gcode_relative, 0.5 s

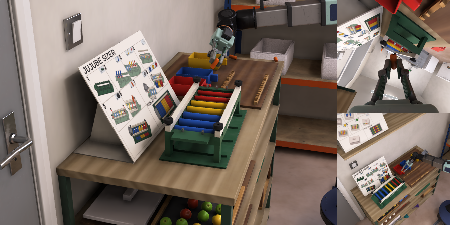R 549 -517 1008, 88 26 -39, -45 74 -50, 15. Base. Camera 1990 220 1526, -77 -50 -41, -54 84 -1

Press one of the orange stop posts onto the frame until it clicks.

G91 G1 X56.7 Y8.0 Z-3.1 A24.7 B0.6 C-7.1 S0.3
